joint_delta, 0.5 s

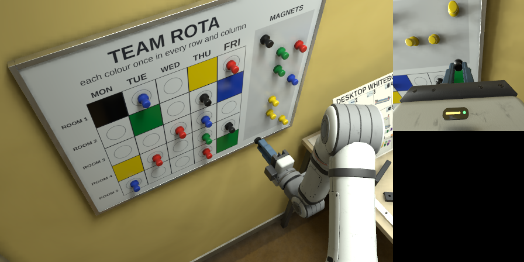R joints 13 53 126 -33 -89 -89, 645 -14 986, 94 33 -1, -1 1 -100, 19. Torso joints 576. Camera 19 246 1880, 63 -5 -78, -13 -99 -4

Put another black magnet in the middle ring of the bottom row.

R381498559619443480499
